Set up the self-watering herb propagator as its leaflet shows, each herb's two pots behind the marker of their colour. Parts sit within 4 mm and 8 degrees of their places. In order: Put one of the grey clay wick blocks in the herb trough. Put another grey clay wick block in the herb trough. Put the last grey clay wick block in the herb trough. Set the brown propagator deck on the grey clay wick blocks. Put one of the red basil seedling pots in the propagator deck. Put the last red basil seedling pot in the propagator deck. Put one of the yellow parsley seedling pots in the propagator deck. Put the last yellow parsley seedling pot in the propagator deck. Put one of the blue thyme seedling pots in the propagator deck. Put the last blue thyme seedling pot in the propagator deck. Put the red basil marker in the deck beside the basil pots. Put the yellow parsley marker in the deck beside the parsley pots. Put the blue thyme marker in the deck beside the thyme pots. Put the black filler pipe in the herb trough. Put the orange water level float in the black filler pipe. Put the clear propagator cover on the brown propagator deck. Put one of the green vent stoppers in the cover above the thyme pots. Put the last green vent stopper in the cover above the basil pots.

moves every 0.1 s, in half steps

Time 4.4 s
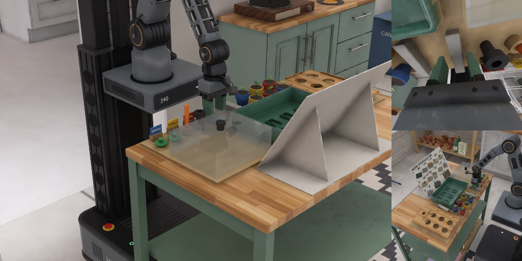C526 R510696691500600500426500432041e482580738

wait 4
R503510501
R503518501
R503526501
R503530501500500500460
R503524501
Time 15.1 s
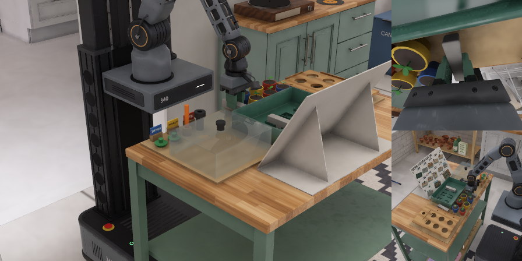C526 R529697708500600499427500432024e490581744

R509420501
R514412497
R520420496
R527440493
R537468490
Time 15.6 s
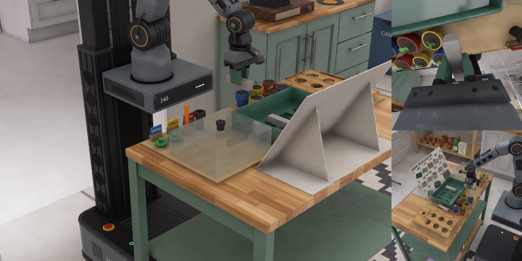C526 R532676707500600499427500432024e481576751

R547492484
R563512479
R575526473
R587534469
R594538466
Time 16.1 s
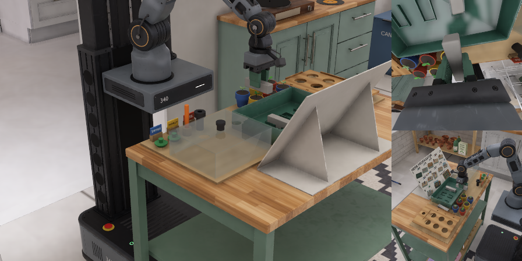C526 R549678700500600500427500432024e494583744

R596538466
R594538466
R587540469
R577544472
R555546482
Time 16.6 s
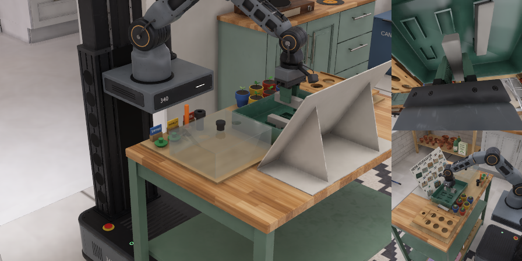C526 R570687692499600500427500432024e512600735

R534548489
R515538495
R508526499
R504512501
hold
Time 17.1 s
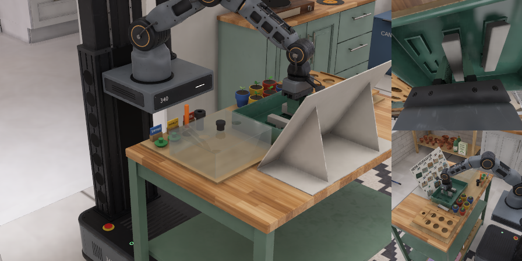C526 R576696690500600500427500432024e516607733

hold
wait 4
R503508501
R504512501
R504512501
R504510501
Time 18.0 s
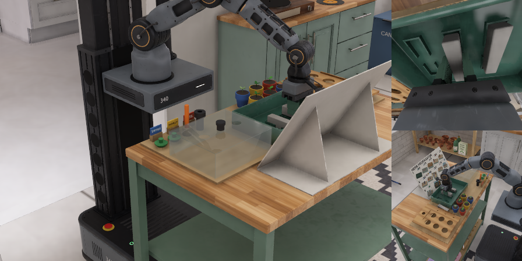C526 R576698690500600500427500432024e517607732

R503514501
R502518499
R502514499
R503510501
R503506501
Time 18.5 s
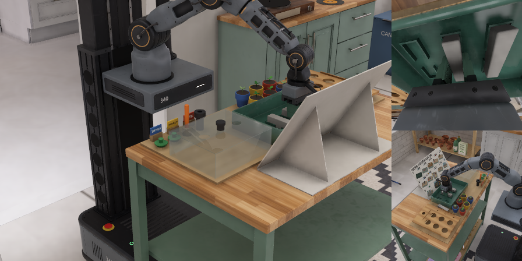C526 R576701690500600500427500432024e518609732

hold
hold
R503504501500500500511
hold
hold
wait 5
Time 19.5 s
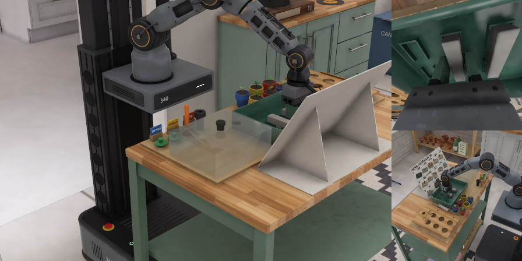C526 R576701690500600500427500432035e518609732

R502494499
R503482501
R503464501
R506452504
R519450513500502500500
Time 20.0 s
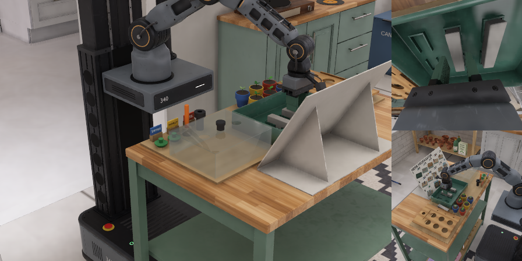C526 R576693690500600500427500432035e516605733

R535456524500504500465
R555466538501506502500
R570476550501508502500
R579486558500508500500
R580494557500508500500
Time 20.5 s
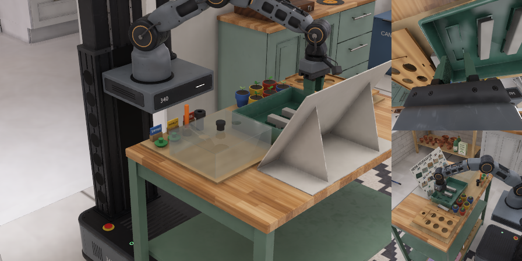C526 R592684703500600500422500437024e521609739

R574504551500508500500
R563512542500506500500
R546522529500504500500
R530532515
R516544505
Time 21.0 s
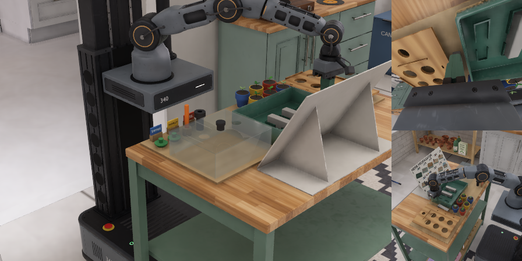C526 R604689711499600500420499440000e530623742

R509546501
R506536500
R506524500
R508512497
R506506498
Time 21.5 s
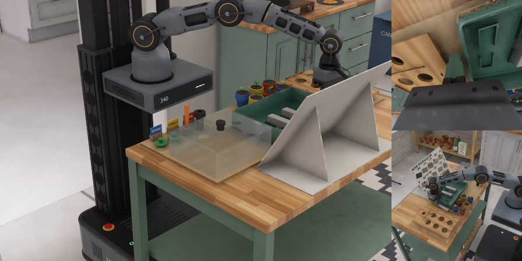C526 R604695711500600500420500440000e531626742

hold
R506502500
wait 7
R508502497
hold
hold
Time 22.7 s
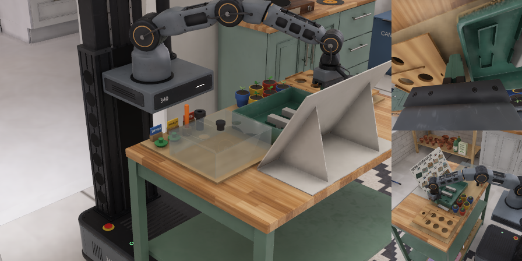C526 R604695711500600500420500440000e531626742

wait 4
R506512500
R507520502
R507526502502500499500
R506528500
R506524498500500500500
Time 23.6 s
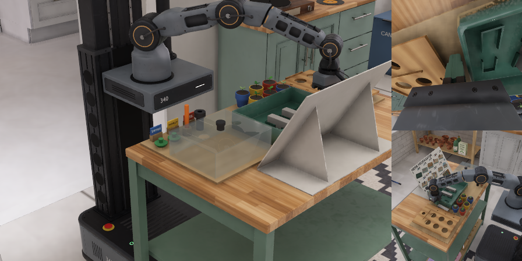C526 R604700711500600501420501440000e532628742

R506518500
R509510508
R509506514
R508504518
R508504518
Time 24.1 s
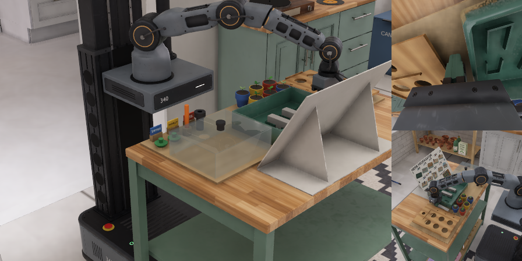C526 R604702714500600500420500440000e532628743

R508504518
R510502518
R516502516
R521502512
R523504511
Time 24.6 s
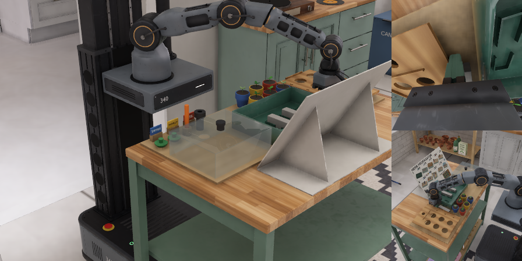C526 R606702718500600500420500440000e533629745

R523504513
R525504513
R527504510
hold
hold
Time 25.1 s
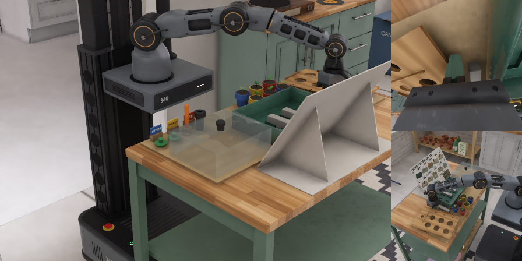C526 R610702721500600500420500440000e535635746

R508500497
R506498494
R506498494
hold
hold
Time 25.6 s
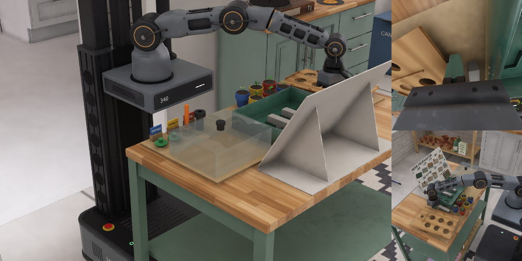C526 R610701720500600500420500440000e534634746

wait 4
R506502498
hold
R508502499
hold
R510498499
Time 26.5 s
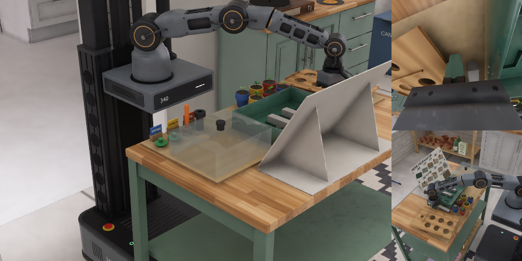C526 R609701720500600500420500440000e534633746

R508486497
R504466499
R502446499
R488438508500498500500
R467442520500494500500
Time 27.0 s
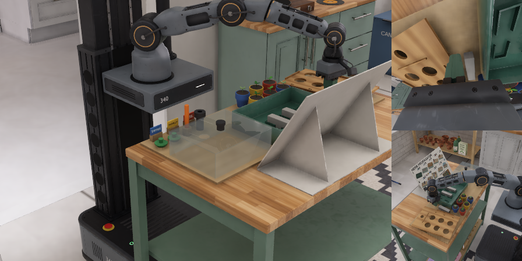C526 R608692720500600500420500440000e532624746

R445456531501492502529
R436474534501492502500
R443498530501494502500
R461518522501494502500
R481540513
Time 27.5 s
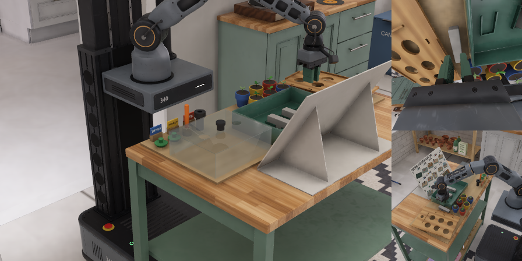C526 R593685728500600500424500435022e522604751

R496554506
R503552501
R504538499
R504522499
hold
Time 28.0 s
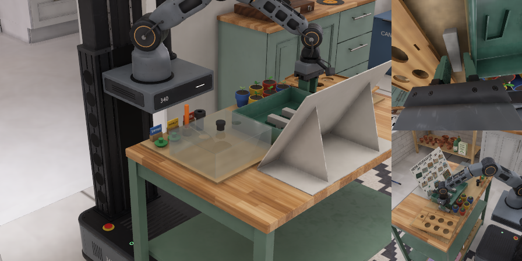C526 R591695729500600501424500434029e524607750

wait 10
R506504500
hold
hold
hold
hold
R504502501
hold
hold
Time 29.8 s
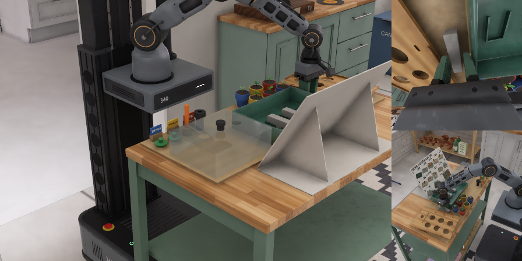C526 R592696728500600501424500435029e524607750

R507502502500504500500
R509504503500506500500
R508512504500504500500
R505518503
R504526501
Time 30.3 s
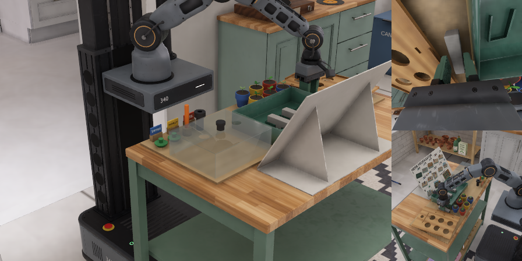C526 R592697729500600501423500437029e525608750

R504530501500500500471
R504526501
R504516501
R504508501
hold
